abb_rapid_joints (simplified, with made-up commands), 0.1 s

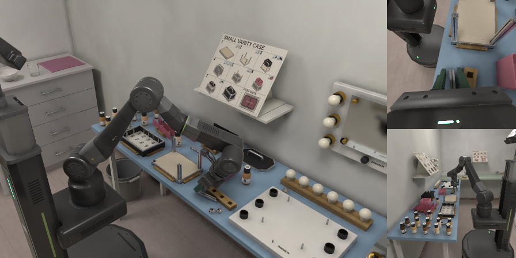R joints 52 49 63 15 100 24, 351 -385 41, -12 58 -81, 98 20 0, 27. Torso joints 245. Base. Camera -386 -1127 908, 60 63 -50, 73 -69 0
MoveAbsJ [52.3,49.1,63.4,15.4,100.3,24.2], v10, fine, tool0;
g_MoveTo 26.8;
Set_torso [245.3];
Set_base [0.0,0.0,0.0];

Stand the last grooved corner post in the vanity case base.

MoveAbsJ [52.3,50.3,64.3,15.3,98.4,23.6], v100, fine, tool0;
